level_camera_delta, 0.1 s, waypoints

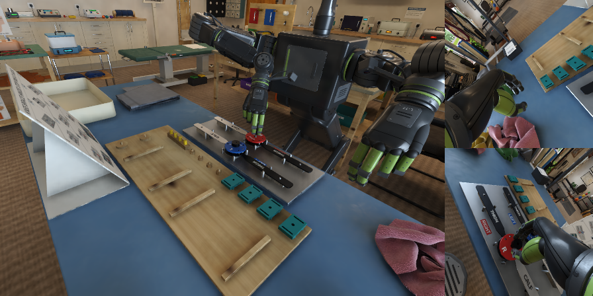R 137 364 689, -1 100 1, -24 0 -97, 20, tips 15 30 124, 24 64 125, 7 65 125, -10 42 56, -22 41 51. L 279 259 327, 1 100 -1, 76 0 66, 25, tips 15 -27 124, 24 -67 125, 6 -67 125, -10 -40 66, -21 -39 60. Base. Camera 440, 2 55 84, 100 -4 0

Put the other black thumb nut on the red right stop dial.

R501505500500500500485t501515496i499493498m500492497r500500500l501499502 L500500500500500500501t500500500i500500499m500500500r500501500l501500499 B499500500
